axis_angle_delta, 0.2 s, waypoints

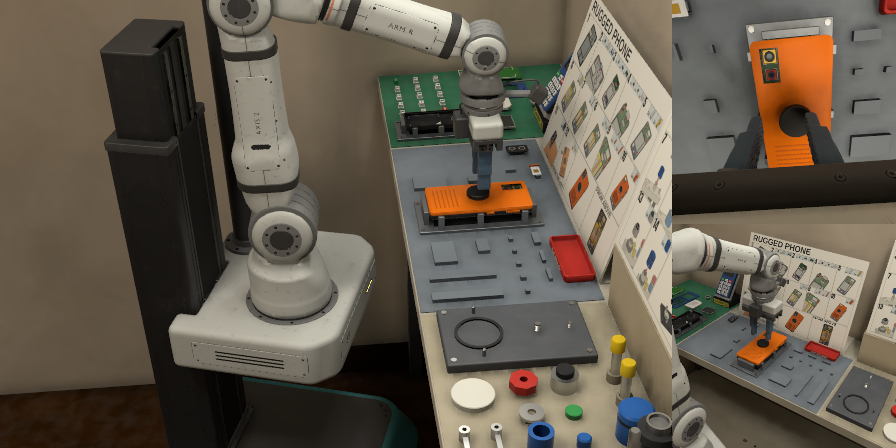R 382 80 72, 0 1 -100, 31 -95 -1, 41. Camera 583 -1363 930, -25 80 -55, 96 26 -6

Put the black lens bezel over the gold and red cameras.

position: 1.5 8.8 1.0; rotation: -0.65 0.75 -0.08 0.6
